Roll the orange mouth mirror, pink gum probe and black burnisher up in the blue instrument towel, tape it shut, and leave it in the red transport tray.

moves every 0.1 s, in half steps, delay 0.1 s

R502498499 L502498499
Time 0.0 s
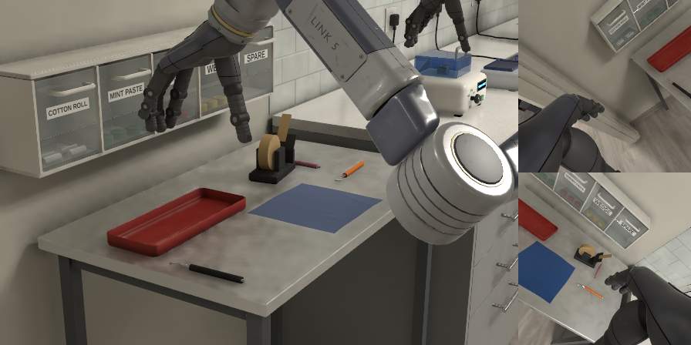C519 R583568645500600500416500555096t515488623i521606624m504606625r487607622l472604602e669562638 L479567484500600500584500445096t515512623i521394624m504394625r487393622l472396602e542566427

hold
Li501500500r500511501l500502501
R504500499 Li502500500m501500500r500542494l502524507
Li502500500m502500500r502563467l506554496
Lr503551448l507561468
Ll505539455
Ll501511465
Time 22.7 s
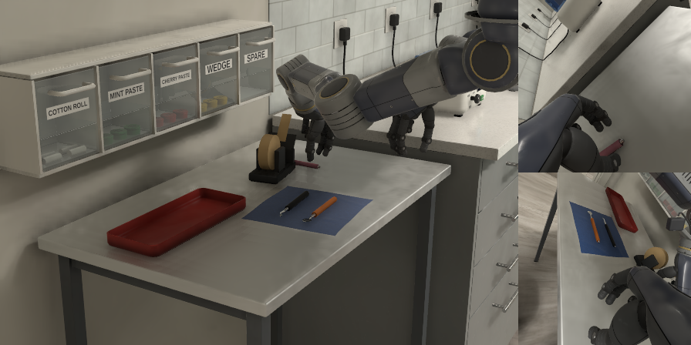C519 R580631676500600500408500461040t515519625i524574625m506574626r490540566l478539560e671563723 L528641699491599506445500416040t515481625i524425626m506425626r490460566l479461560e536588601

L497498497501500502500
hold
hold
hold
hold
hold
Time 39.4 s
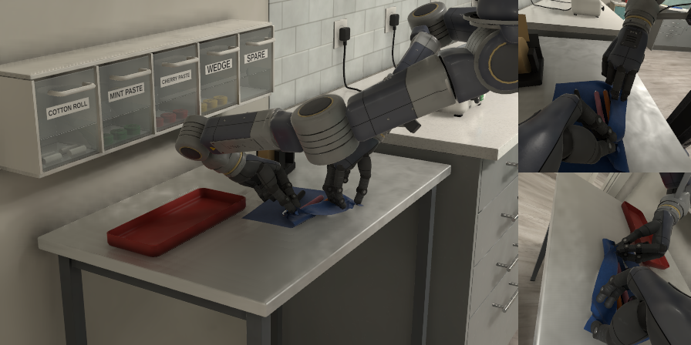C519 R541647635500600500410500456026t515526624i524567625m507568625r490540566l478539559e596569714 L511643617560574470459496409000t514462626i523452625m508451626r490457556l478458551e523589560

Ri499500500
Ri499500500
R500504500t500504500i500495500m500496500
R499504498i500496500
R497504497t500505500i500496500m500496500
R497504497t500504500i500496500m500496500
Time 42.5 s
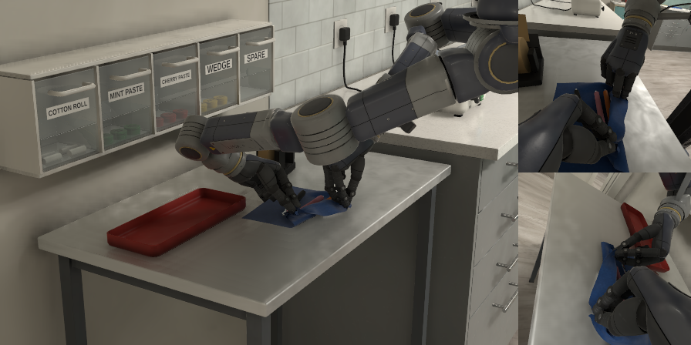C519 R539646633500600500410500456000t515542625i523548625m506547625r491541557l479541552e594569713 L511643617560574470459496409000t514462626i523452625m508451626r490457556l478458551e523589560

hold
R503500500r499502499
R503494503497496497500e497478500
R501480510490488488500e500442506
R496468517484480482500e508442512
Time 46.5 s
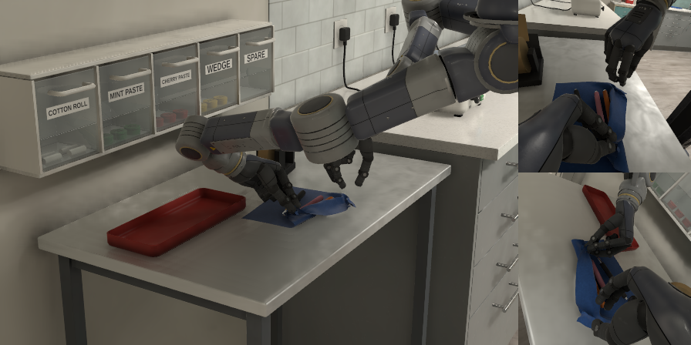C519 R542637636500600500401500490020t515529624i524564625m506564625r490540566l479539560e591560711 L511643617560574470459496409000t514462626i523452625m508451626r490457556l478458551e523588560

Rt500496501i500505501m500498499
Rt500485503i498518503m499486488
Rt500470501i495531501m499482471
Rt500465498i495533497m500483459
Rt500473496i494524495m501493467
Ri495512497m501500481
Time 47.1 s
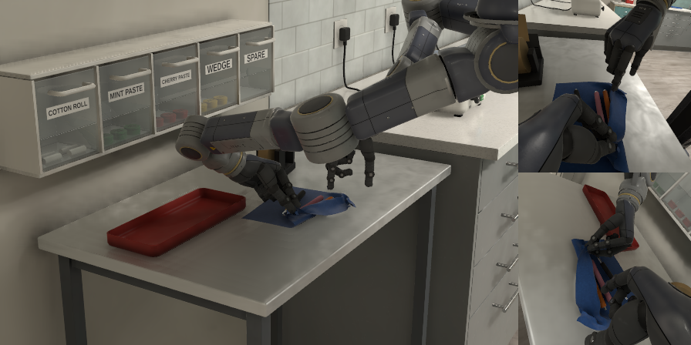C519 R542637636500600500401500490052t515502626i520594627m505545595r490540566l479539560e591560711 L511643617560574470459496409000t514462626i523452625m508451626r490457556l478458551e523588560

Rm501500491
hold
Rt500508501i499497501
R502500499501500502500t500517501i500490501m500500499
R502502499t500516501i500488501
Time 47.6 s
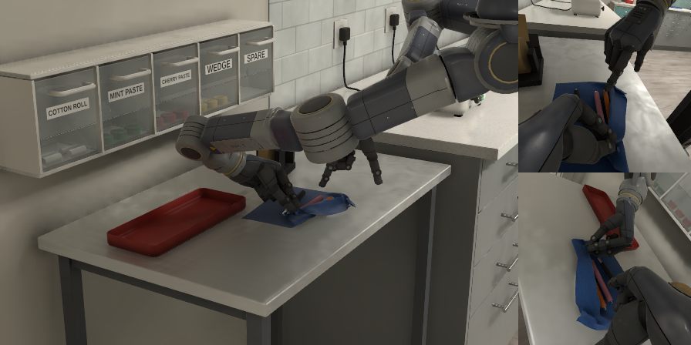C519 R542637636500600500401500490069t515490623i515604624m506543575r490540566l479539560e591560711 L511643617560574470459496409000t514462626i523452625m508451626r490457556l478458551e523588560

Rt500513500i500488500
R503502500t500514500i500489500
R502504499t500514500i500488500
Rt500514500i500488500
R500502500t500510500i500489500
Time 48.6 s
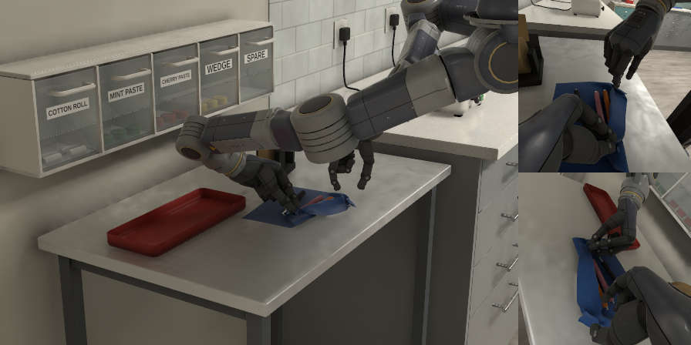C519 R541639636500600500401500490019t515523624i515572625m506543574r490540566l479539560e590562710 L511643617560574470459496409000t514462626i523452625m508451626r490457556l478458551e523588560

R500504500t500500501i499499500m500500501l500500501
Rt500501500i500497500
R503502500t501507499i501493499m500500499r500501499l500500499
R502502499t500502500i500499500m500501500r500500501l501500500
R502504499t499499500i499502500r500500501
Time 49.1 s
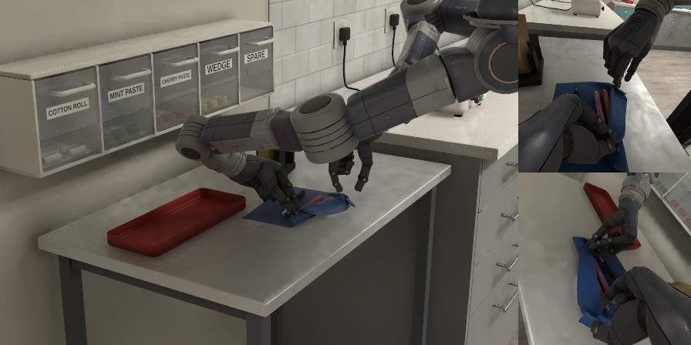C519 R541639636500600500401500490011t515528624i516564625m506543574r490540565l479539560e590563710 L511643617560574470459496409000t514462626i523452625m508451626r490457556l478458551e523588560

R502504499t499497501m500500501l500500501
R503514500
R503524500
R503530500
R502528499e499516498
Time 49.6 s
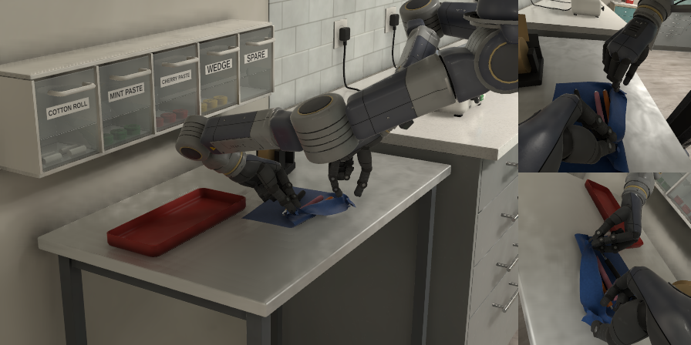C519 R541643636500600501401500490012t515527625i515566625m506544574r490540566l479539560e590565710 L511643617560574470459496409000t514462626i523452625m508451626r490457556l478458551e523588560

R502518499e497508497
hold
hold
Rt501500500
Rt501505500i500498500
R500504500500500497500t501506500i500496500
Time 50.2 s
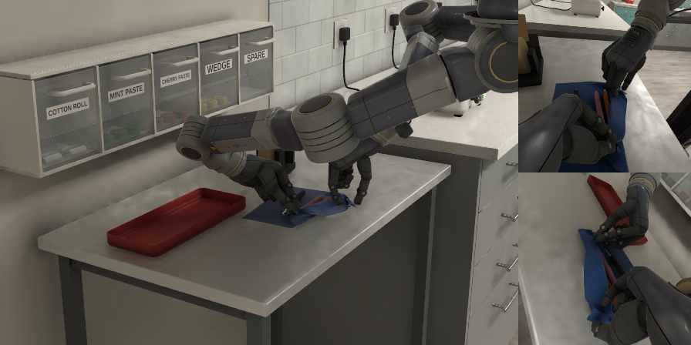C519 R541647636500600500401500490012t514527624i515566625m506544574r490540566l479539560e590568709 L511643617560574470459496409000t514462626i523452625m508451626r490457556l478458551e523588561

R499504498501500492500
R497504500t501506499i501496500
R500504500t500505500i500496501
R502502499
R502504499t500503500i501496500
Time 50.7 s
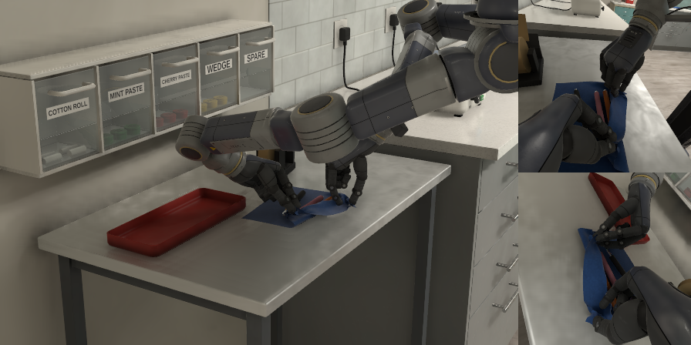C519 R540647636503600501401503490002t515535624i516560625m506543574r490540566l479539560e589566709 L511643617560574470459496409000t514462626i523452625m508451626r490457556l478458551e523588561

R502504499t500505500i501494500
R502504499i501494500
Rt500505500i501494500
R504504499t500505500i501493499
R504502499t500506500i501492498
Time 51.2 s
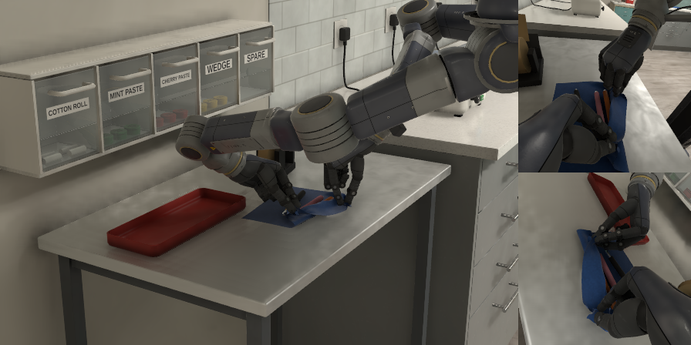C519 R539646636503600501401503490000t515540625i516555626m506543574r490540566l479539560e588566708 L511643617560574470459496409000t514462626i523452625m508451626r490457556l478458551e523588561

Rt500507499
R504500499t500506498
Rt501515495i503484494m500500498r500500498l500501498
Rt502522492i504478491m500500497r500500497l501500497
Rt502524491i504476490m500500497l501500497
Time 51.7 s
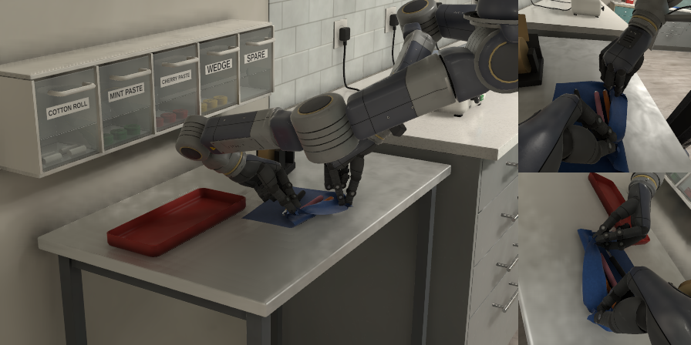C519 R539647636504600501401504490000t515540626i516553626m506544574r490540566l478539560e588566708 L511643617560574470459496409000t514462626i523452625m508451626r490457556l478458551e523588560

Rm500500497r500500497l501501497
Rm500500497r500500497l501500497
Rm500500497r500500497l500500498
R503498500500498500500m500500497r500500497l500500498
R500484506493488495500m500500497r500500497l500500498
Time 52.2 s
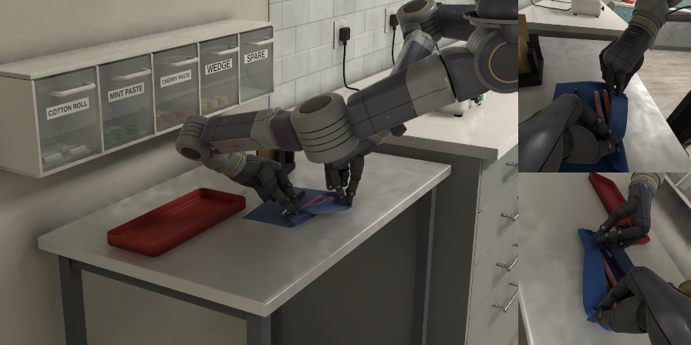C519 R539647636504600501401504490000t515541626i517553626m506544569r490540561l479539555e588566708 L511643617560574470459496409000t514462626i523452625m508451626r490457556l478458551e523588560

R496468508487478490500m500500497l500501498
R492464512482472489500m500500497r500501498l500501498e524438522 Le498500507
R490472513481470487500
R488478513481472487500m500501498l500501499
R485482513480472488500r499501499l500501499
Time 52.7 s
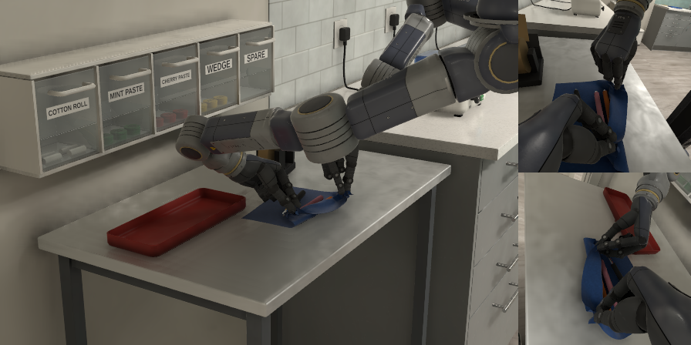C519 R538640638514599491405510469000t515541626i517552626m506544564r491541557l479541552e593555713 L511643617560574470459496409000t514462626i523452625m508451626r490457556l478458551e523588560

R483488511481472490500m500501499
R485494510482470489500r499501499
R486500512481470487500r500502499
R486502512480470488500e499572493
R486504512481470487500e486558480
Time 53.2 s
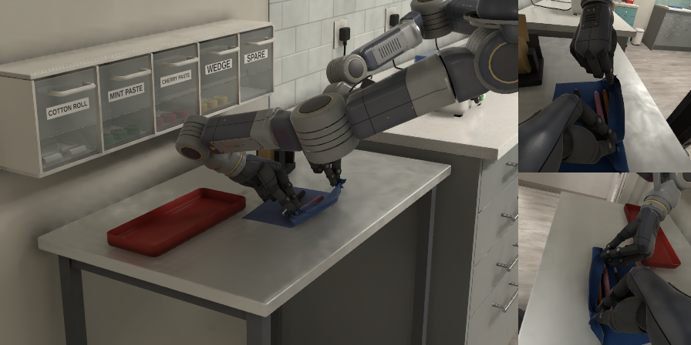C519 R533638641528594479418512444000t511545624i518548625m506545563r490542556l478542551e597565716 L511643617560574470459496409000t514462626i523452625m508451626r490457556l478458551e523588560

R485508510482470489500e475552471
R485512510482470489500e468546462
R485514510482470489500t507497501i499505502m500499502r500499502l501499502e459540451
R484518509482470489500m500499506r500498505l501498504e451534439
R484520509482472489500i499504501m500499508r500498507l501498506e446528427
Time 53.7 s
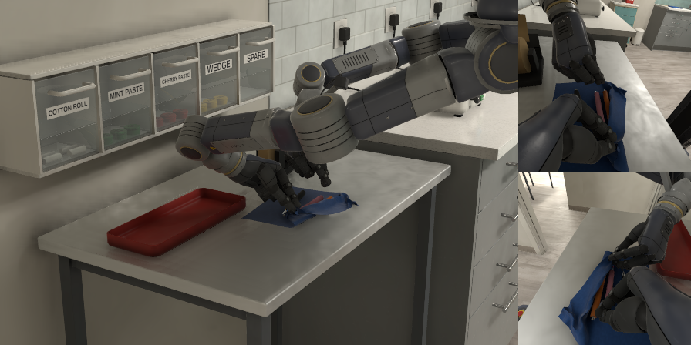C519 R529640644546585474439509421000t508545624i518547624m506545563r490543556l478541551e590578707 L511643617560574470459496409000t514462626i523452625m508451626r490457556l478458551e523588560

R491512505489482493500t507508498i500494498m500500504r500499503l500500502
R500504503496494498500t506505499i500498499m500500499r500500499
Rt506504499m500500499r500500499
R504498502t506499500i500503501m500500501r500500501l500499501
Rm500500504r500500503l501499503
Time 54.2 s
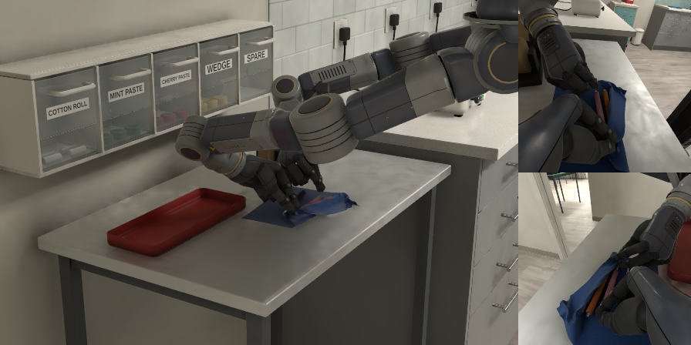C519 R527643645554580473451504413000t509542624i518547624m506544568r490541560l478540555e583582698 L511643617560574470459496409000t514462626i523452625m508451626r490457556l478458551e523588560

Rt505500500i500505502m500500504r500500504
Rt505502499i501502500m500500503l500500502
Rt504504499i501499499l500500501
Rt503503499i500501500m500499500r500500499
Rt503502500r500499500
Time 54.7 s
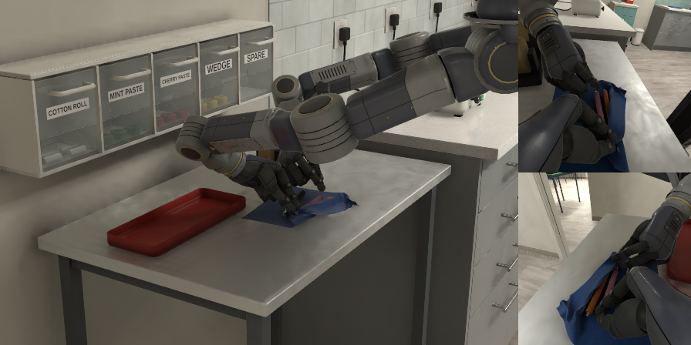C519 R527643645554580473450504413000t511541624i519549625m506544573r490541565l479539558e583582698 L511643617560574470459496409000t514462626i523452625m508451626r490457556l478458551e523588560

Rm500500501
Rt503502500i500503501r500500501
Rt503501500i500504501l500500501
Rr500500501
Rt503501499
hold
Ri500503501
Rt503504499i500501500
Rt503505499m500500499r500500499l501500499
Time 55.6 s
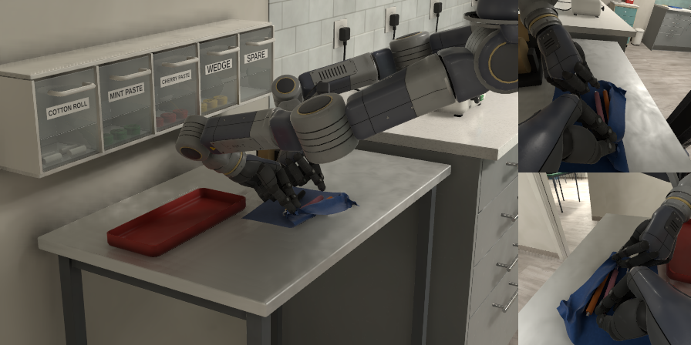C519 R527642645554580473450504413000t511540624i519550625m506544574r490540566l478539559e583582698 L511643617560574470459496409000t514462626i523452625m508451626r490457556l478458551e523588560

Rt502505499i500499499m500500497r500500497l501500498
Rt502504499i500501500
Rt503503499i500502500m500500499r500501499l500500499
Rt503503499
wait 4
Rr500500499
Rm500500499
Rt502503499
hold
Ri501503500l500500499
hold
Rt502504499
Ri500502500m500500499
Rr499500499
Rt502503499
Ri500503500
hold
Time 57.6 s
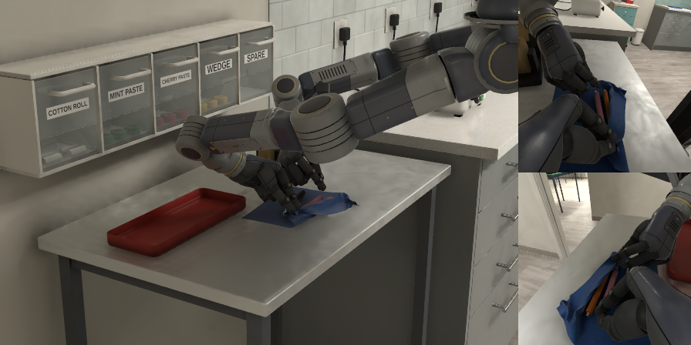C519 R527642645554580473450504413000t511540623i520548625m506544570r490541562l479540556e583582698 L511643617560574470459496409000t514462626i523452625m508451626r490457556l478458551e523588560

hold
Rl501501499
hold
Rm500500499
Rr500500499
hold
hold
hold
hold
hold
hold
hold
Ri501503500
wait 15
Ri500502500
hold
hold
hold
Ri500503500
hold
hold
hold
hold
hold
Rt501503499
hold
hold
hold
hold
hold
hold
hold
hold
hold
hold
hold
hold
hold
R514488498511508509500
R527476498520514520500
R534472503522516523500
R533476501520516520500e541456552
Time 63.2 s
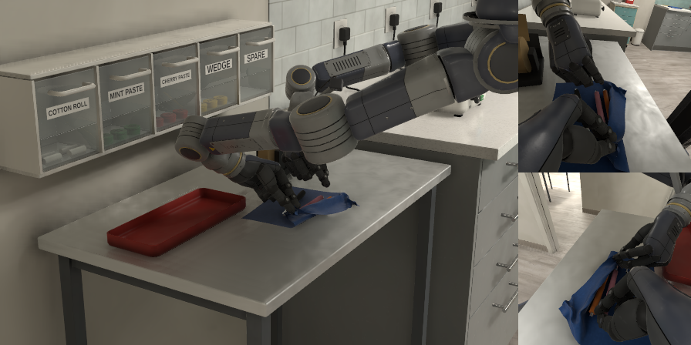C519 R530640645544587478444507417000t511540623i520548625m506544569r490541561l479540555e589579705 L511643617560574470459496409000t514462626i523452625m508451626r490457556l478458551e523588560

R521484498512510514500e522466529
Re506492508
Ri500502500
hold
hold
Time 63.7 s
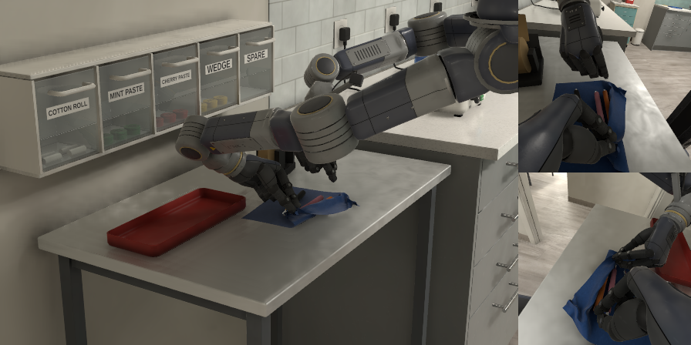C519 R533637645536592482438509422000t511540623i520548625m506544569r490541561l479540555e595573713 L511643617560574470459496409000t514462626i523452625m508451626r490457556l478458551e523588560

hold
R504498499
R506498498
hold
hold
hold
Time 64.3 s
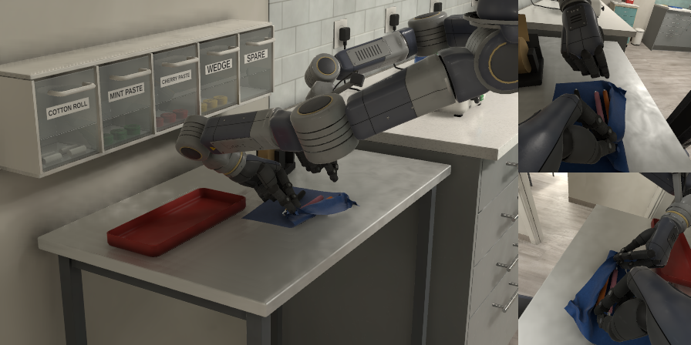C519 R533637645536591482439509422000t511540623i520548625m506544569r490541561l479540555e595573713 L511643617560574470459496409000t514462626i523452625m508451626r490457556l478458551e523588560

hold
Ri500503500
hold
Rt501501499l500500499
Rt502500500i500506502
Rt501491502i500521505m499499513
Rt498469504i503540504m499510537r500500502l500500501
Rt501455501i504546499m499539553l501499502
Rt502456497i505540495m501562541l501498503
Rr500500502l501499503
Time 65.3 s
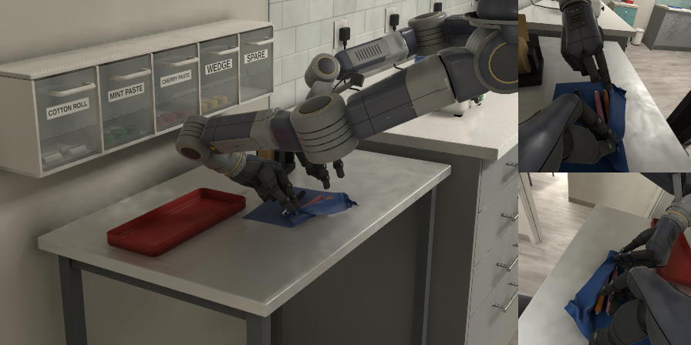C519 R533637645536591482439509422057t511505626i523590628m505564617r490541562l479539556e595573713 L511643617560574470459496409000t514462626i523452625m508451626r490457556l478458551e523588560

Rt502487497i501512496r500500502l500500502
Rt501496499m500509499r500500502
Rt501500500i500502499r500500502l500500501
Ri500503499m500502500
Rt501502501i500501500m500499500
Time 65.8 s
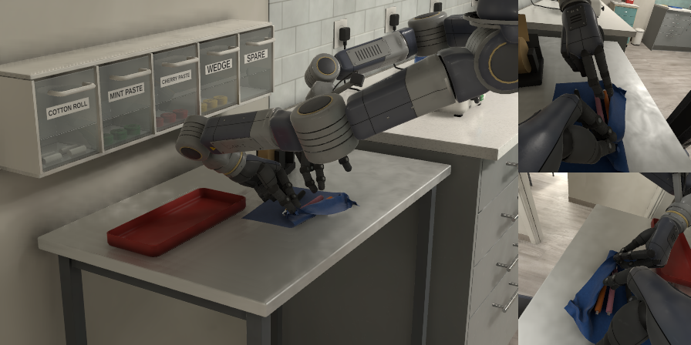C519 R533637645536591482439509422096t514487622i524603625m506606625r490540565l478539559e595573713 L511643617560574470459496409000t514462626i523452625m508451626r490457556l478458551e523588560

R505498493504504505500t500509502i500492501m500490500
R510498487509508511500t501517502i499488501m500488500
R516498481511512517500i499488500m500488500
R517498480513514518500t500511500i500491499m500488500
R519498479513514518500t500510500i500490500m500488500
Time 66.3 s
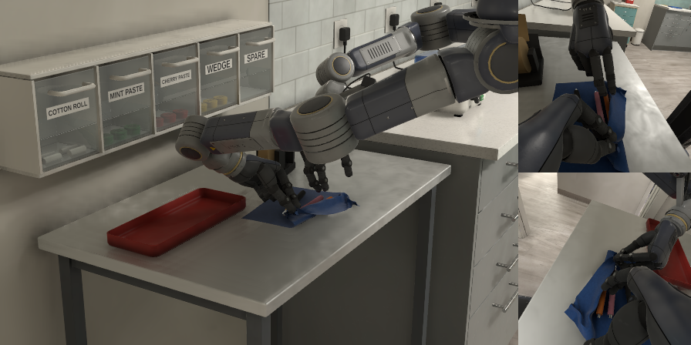C519 R535637642527595486432508427074t515503625i523591626m506593625r490540566l478539559e597570715 L511643617560574470459496409000t514462626i523452625m508451626r490457556l478458551e523588560

R519498479513514518500t500512500i500489500m500488500e496446501
R517500480513514518500t500511500i500488500m500488500
R516502481513514518500t500509500i500488500m500488500
R516504481511514517500t500509500i500495500m500495500
R517506483511514517500t500502500i500495500m500495500
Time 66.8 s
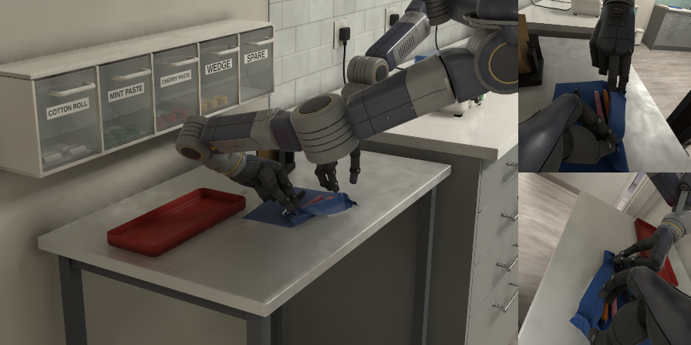C519 R538638637509600496423504437041t515518625i524574626m506574625r490540566l478539559e596555715 L511643617560574470459496409000t514462626i523452625m508451626r490457556l478458551e523588560

R514508486507512515500t500504500i500497500
R509510489t500502499m500498499
R505514493t501509498i500495499m500496499r500500499l500501499e493520495
R503516495501500502500t500503499i500498499m500498499r500499500l501500500e492516494
R505516496t500508499i500496499m500496499r500500498l501500499e496514498
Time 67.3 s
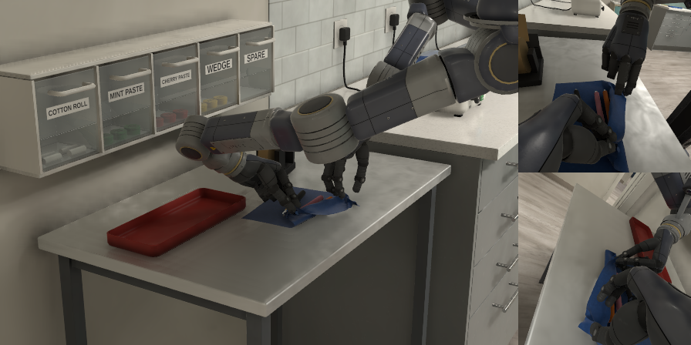C519 R540641634501600500418500442028t516526624i524568625m506569625r490540565l478539559e593555713 L511643617560574470459496409000t514462626i523452625m508451626r490457556l478458551e523588560

R505518496t499497501i500502501m500501501r500500501l500500501
R502518499i500502501l500500501
R503518500
R501514502t500498500
R503510500
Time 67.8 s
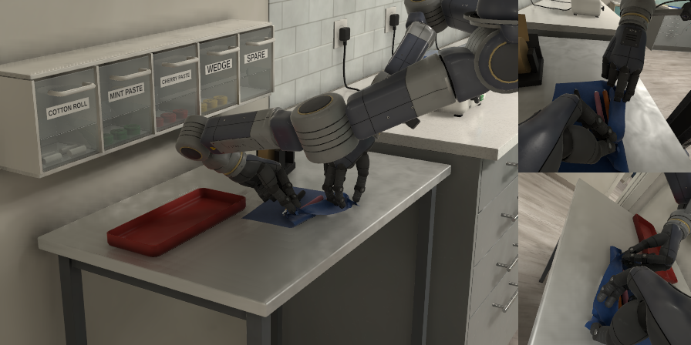C519 R541646634500600500418500442030t515524624i524569626m506569625r490540566l479539560e593560713 L511643617560574470459496409000t514462626i523452625m508451626r490457556l478458551e523588560

R503506500
Ri500501500
Rm501501500
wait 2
Rm500501500
Ri501502500
Ri501501500
R502504499t500504500i500496500m500496500
hold
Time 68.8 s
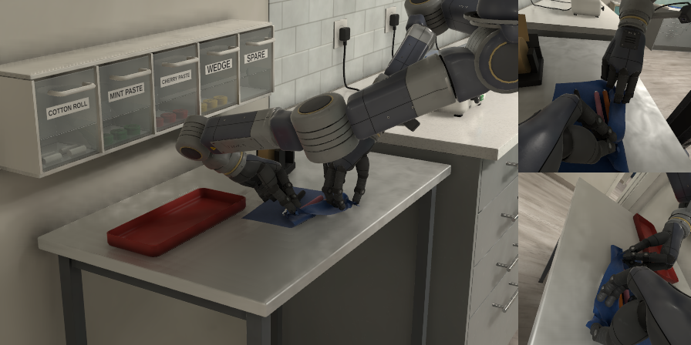C519 R540647634500600500418500442031t515524624i524569625m507570625r490540566l479539560e593561713 L511643617560574470459496409000t514462626i523452625m508451626r490457556l478458551e523588561

R499504498i500496500m500496500
R497504497t501504500i500496500m500496500
R497504497t501504500i500496500m500496500
R497504497t501505500i500496500m500496500
Rt500505500i500496500m500496500
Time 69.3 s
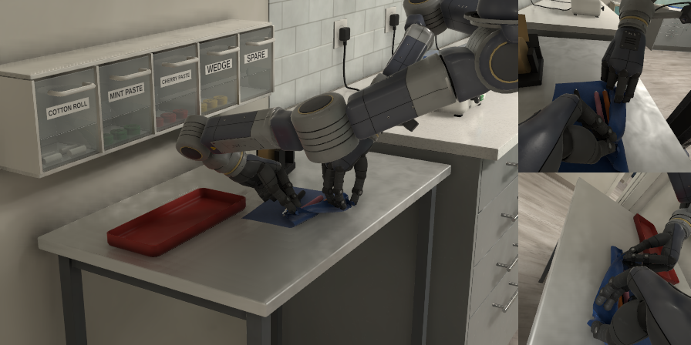C519 R540647633500600500418500442021t515527624i524562625m507563625r490540566l479539560e592561712 L511643617560574470459496409000t514462626i523452625m508451626r490457556l478458551e523588561

R499504498t500505500i500496500m500495500
R496504498t500506500i500496500m500495500
R496504498t501507499i500496500m500495500
R496504498t500507499i500496500m500495500
R497504497t500507499i500495500m500495500
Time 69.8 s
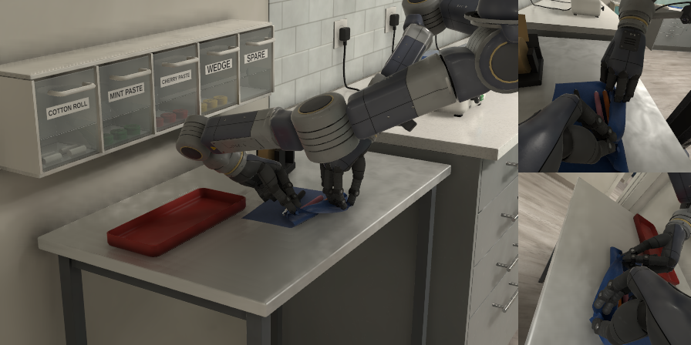C519 R539647633500600500418500442009t515532625i524556625m507556625r490540566l479539560e591561711 L511643617560574470459496409000t514462626i523452625m508451626r490457556l478458551e523588561

R497504497t500505500i500496500m500495500
Rt500504500i500496500m500495500
R502504499t500504500i500496500m500495500
R500504497t500506500i500496500
Rt501507500i500496499
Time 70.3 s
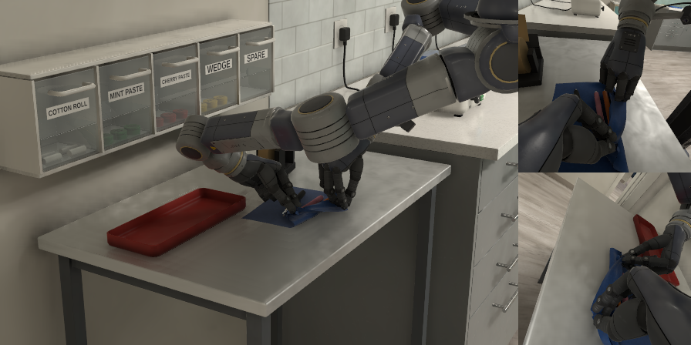C519 R538647632500600500418500442000t514536625i524550626m507549626r490540566l479539560e590561711 L511643617560574470459496409000t514462626i523452625m508451626r490457556l478458551e523588560

R500504500t501509499
Rt501510499
Rt501508498i499499500m499496499
Rt501512496i499497499m499494497r500500498l500500498
Rt501516495i498496498m499492496r500500497l501500497
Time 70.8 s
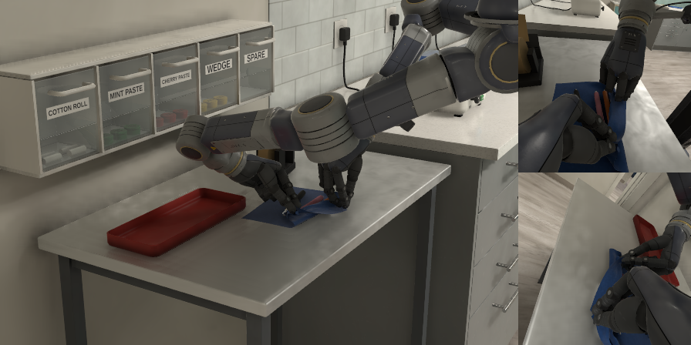C519 R538646632500600500418500442000t514538626i524547625m507549627r490540566l479539560e590561711 L511643617560574470459496409000t514462626i523452625m508451626r490457556l478458551e523588561

hold
Rr500500497l501501497
R503502500r500500497
R503496500l501500498
R501490502r500500497l500500498
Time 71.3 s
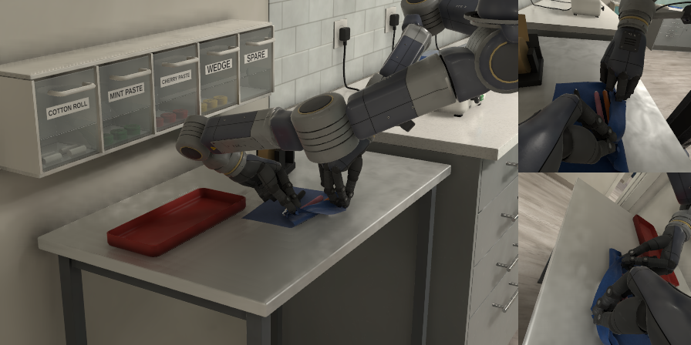C519 R538646632500600500418500442000t515539626i523546624m508550627r490540561l479540555e590561711 L511643617560574470459496409000t514462626i523452625m508451626r490457556l478458551e523588561

R501484502l500500498
R503478503497496497500r500501497l500500498e496456495
R500476506495490488500l500501498e487430482
R494480505495492488500r500501498e490444485
R496488501r500501498e496476493
